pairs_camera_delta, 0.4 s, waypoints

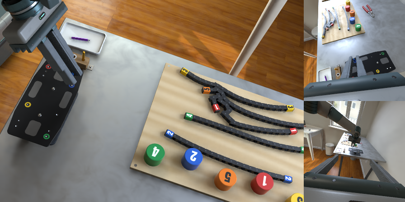R -571 -330 795, 80 58 18, -35 68 -65, 128. L -167 -55 899, 36 68 64, -40 73 -55, 15. Camera 839, 19 -52 -83

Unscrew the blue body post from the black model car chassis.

R: position x=+1 y=+0 z=+0 | L: position x=+0 y=+0 z=+3 rotation rx=-4.3 ry=+11.0 rz=+18.1
